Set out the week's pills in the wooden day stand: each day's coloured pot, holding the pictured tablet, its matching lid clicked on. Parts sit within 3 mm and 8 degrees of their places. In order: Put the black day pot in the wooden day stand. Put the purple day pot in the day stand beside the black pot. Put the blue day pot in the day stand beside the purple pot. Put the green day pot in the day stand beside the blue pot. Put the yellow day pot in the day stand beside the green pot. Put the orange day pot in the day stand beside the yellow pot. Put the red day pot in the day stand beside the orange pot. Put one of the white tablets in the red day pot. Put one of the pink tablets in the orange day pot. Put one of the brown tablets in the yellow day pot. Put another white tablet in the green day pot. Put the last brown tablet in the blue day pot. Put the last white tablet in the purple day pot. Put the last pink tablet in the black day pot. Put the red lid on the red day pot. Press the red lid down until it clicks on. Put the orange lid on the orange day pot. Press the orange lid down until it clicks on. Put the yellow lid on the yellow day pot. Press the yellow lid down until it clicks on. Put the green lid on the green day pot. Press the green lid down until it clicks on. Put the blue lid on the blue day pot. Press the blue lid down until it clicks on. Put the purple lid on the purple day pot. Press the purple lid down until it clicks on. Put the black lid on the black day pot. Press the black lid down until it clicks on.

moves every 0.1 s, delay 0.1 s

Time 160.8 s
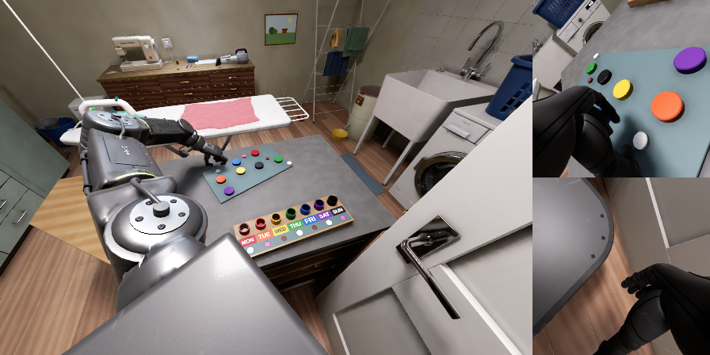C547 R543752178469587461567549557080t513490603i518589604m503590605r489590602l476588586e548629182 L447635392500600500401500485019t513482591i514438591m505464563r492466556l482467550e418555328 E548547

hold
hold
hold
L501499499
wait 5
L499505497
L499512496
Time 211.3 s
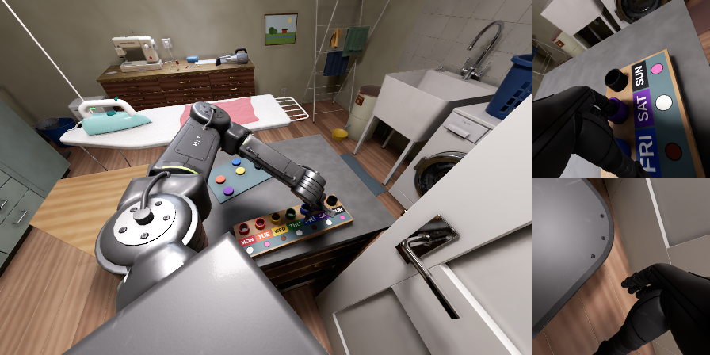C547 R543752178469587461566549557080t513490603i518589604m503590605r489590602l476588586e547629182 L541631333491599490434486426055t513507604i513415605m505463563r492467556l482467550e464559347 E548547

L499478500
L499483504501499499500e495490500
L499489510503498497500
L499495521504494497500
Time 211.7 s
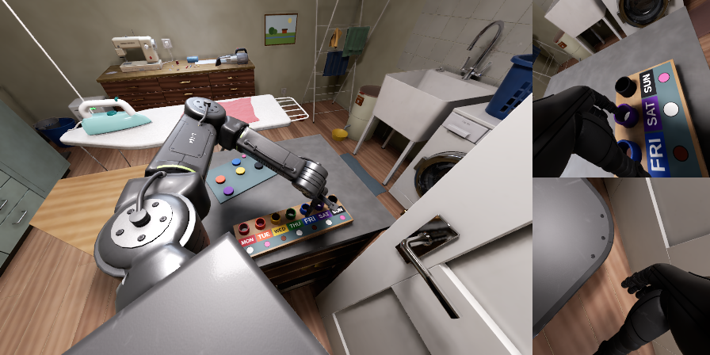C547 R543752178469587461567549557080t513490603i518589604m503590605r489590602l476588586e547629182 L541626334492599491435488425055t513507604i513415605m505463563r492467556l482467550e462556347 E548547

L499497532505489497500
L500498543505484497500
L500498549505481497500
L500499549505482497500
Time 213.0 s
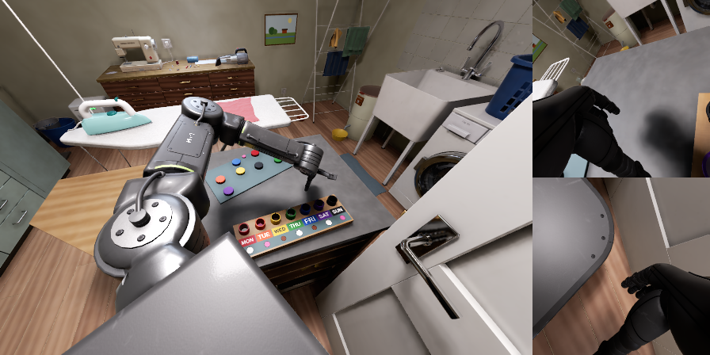C547 R543752178469587461566549557080t513490603i518589604m503590605r489590602l476588586e547629182 L541625362500600500463500407055t513507604i513415605m505463563r492467556l482467550e461556347 E548547

L491499506500499500500t500491496i500513490
L481499513500498500500t500488490i500514487
L472500521500497500500t500489487i500510489
L461500529500495500500t500490489i501509495
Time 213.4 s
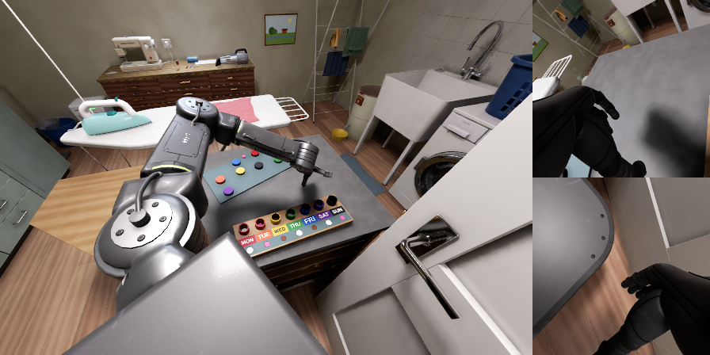C547 R543752178469587461566549557080t513490603i518589604m503590605r489590602l476588586e547629182 L536625367500600500465500406034t513493596i513431593m505463563r492467556l482467550e455556346 E548547

L453499536500494500500t501490494i501509498
L448499540501493500500t501490498i501505500
L446499541501492500500t500495499i500504500
L446499542500491500500t500498500
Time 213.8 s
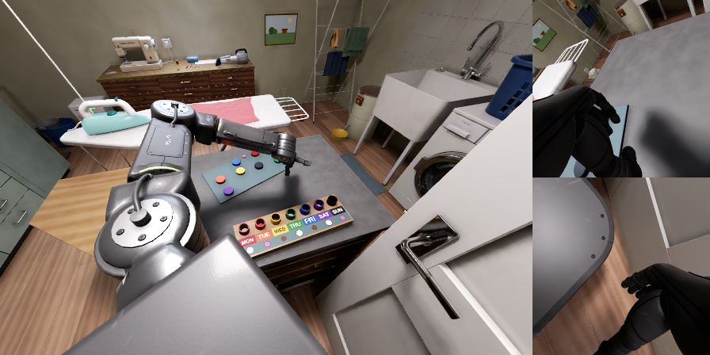C547 R543752178469587461567549557080t513490603i518589604m503590605r489590602l476588586e547629182 L519625380500600500472500404019t514483591i514439592m505463563r492467556l482467550e442556342 E548547

L445499542500491500500i500501500
L445499542501491500500t500499500
L445498542501491500500t500500499i500502499m500500499
L445498542501491500500t500499500i500500499m500501500
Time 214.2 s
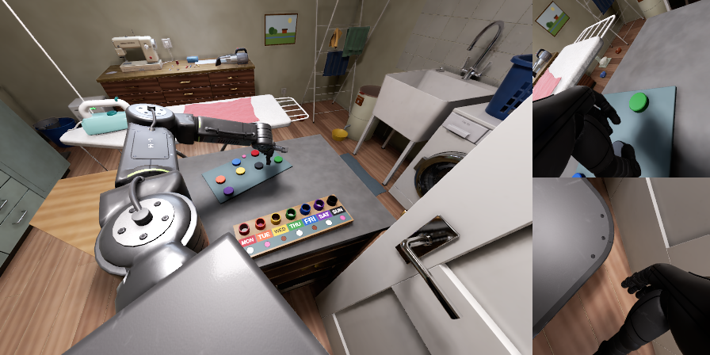C547 R543752178469587461567549557080t513490603i518589604m503590605r489590602l476588586e547629182 L498625397500600500484500401017t514482590i514441591m505463562r492467556l482467550e433556338 E548547

L445499541501492500500i500499500
L446504541501492500500i500499501
L449509539501493500500
L457516533501494501500
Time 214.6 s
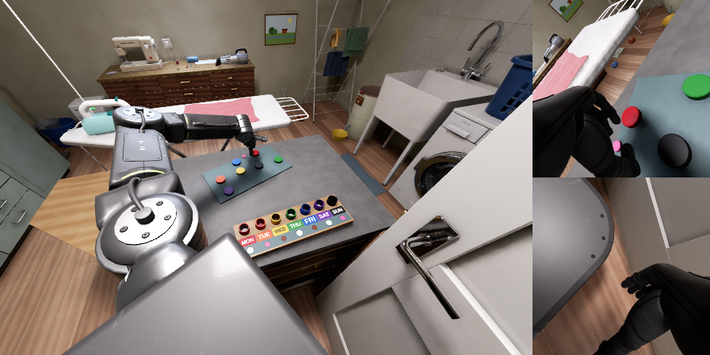C547 R543752178469587461567549557080t513490603i518589604m503590605r489590602l476588586e547629182 L479627412501600500493500400016t514481591i514440592m505464563r492467556l482467550e430556336 E548547

L467520524501495501500e508501506
Re502500499 L480520515
L490515507501498500500
L496509502
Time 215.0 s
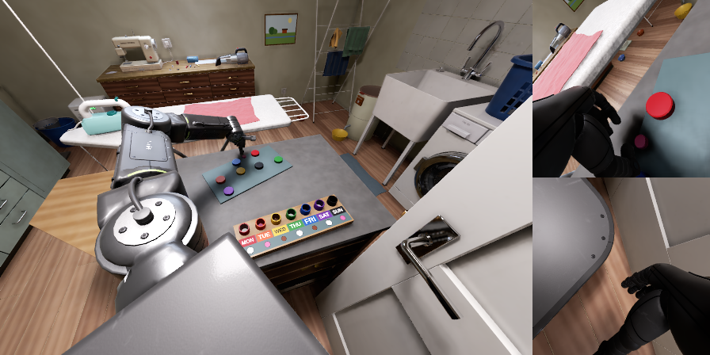C547 R543752177469587461567549557080t513490603i518589604m503590605r489590602l476588586e547629182 L472634417500600500497500400016t514481591i514440592m505464563r492467556l482467550e432557337 E548547

hold
hold
hold
hold
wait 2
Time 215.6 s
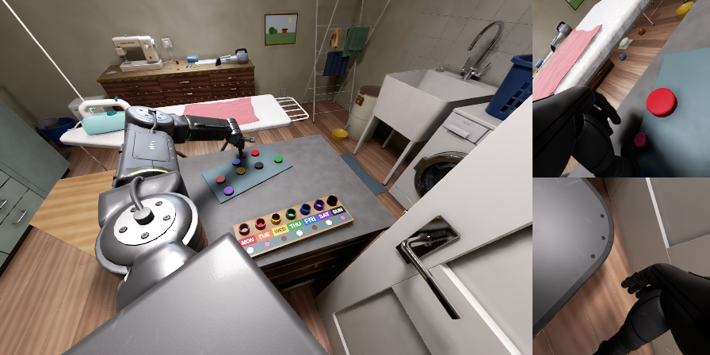C547 R543752178469587461567549557080t513490603i518589604m503590605r489590602l476588586e547629182 L472635417500600500497500400016t514481591i514440592m505464563r492467556l482467550e433557338 E548547

L501499498
hold
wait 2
L501505499
L502511499
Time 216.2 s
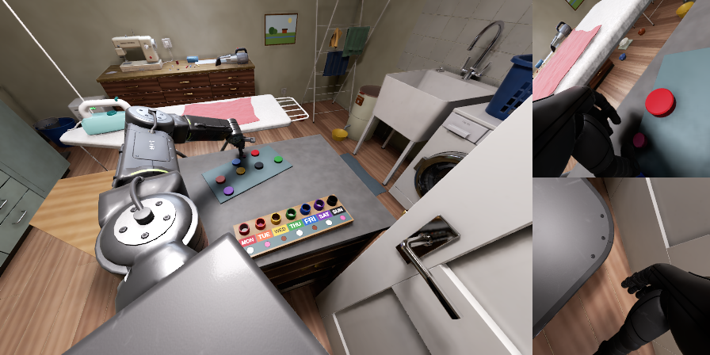C547 R543752178469587461567549557080t513490603i518589604m503590605r489590602l476588586e548629182 L472635417500600500497500400016t514481591i514440592m505464563r492467556l482467550e433557338 E548547

L502517499
L501518499500500500500
L500516499
L500511499
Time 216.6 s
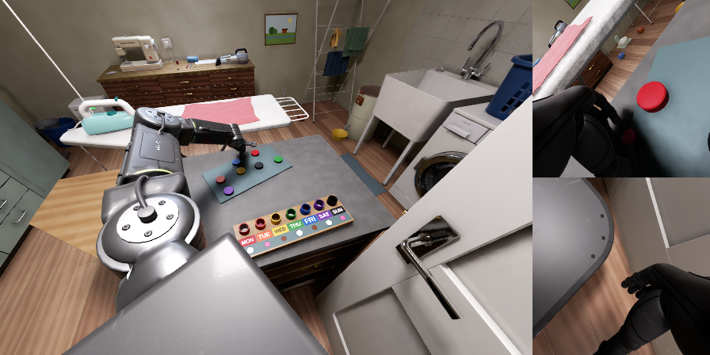C547 R543752178469587461567549557080t513490603i518589604m503590605r489590602l476588586e547629182 L473641417500600500497500400016t514481591i514440592m505464563r492467556l482467550e436559339 E548547

L500507499
Lt500497500i500503500
L500502499t501495500i501505500
Li501505500
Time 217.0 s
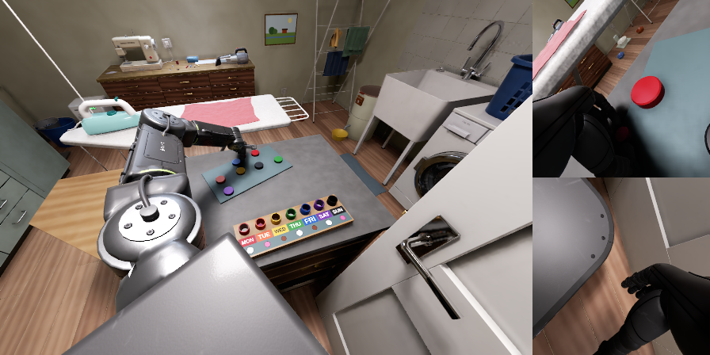C547 R543752178469587461567549557080t513490603i518589604m503590605r489590602l476588586e547629182 L473644417500600500497500400013t514479591i514443592m505464563r492467556l482467550e437560340 E548547

Li501505500
Lt500498500i500505500
Li500505500
Lt500501499i500502499
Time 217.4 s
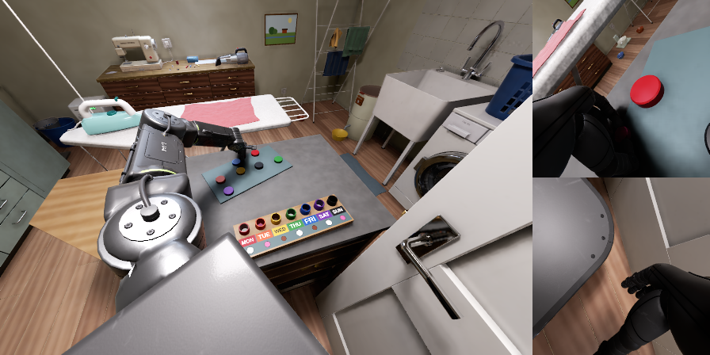C547 R543752178469587461567549557080t513490603i518589604m503590605r489590602l476588586e547629182 L473644417500600500497500400008t514476591i515448592m505464563r492467556l482467550e437560340 E548547

Lt500499498i500502498m500500498r500500498l500500498
Lm500500497
L500497498t501496499i501504499r500500497
L500492498m500500497l501500498
